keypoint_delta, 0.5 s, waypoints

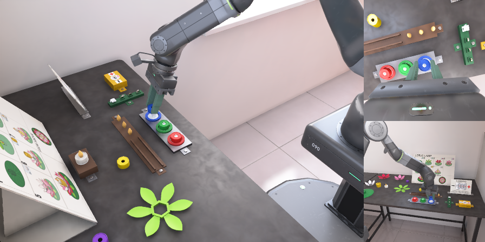R -89 616 786, -29 95 -14, -43 0 90, 31. Camera 668, 0 65 76, 100 0 0

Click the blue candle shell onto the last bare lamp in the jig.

R500520502495500511505500489
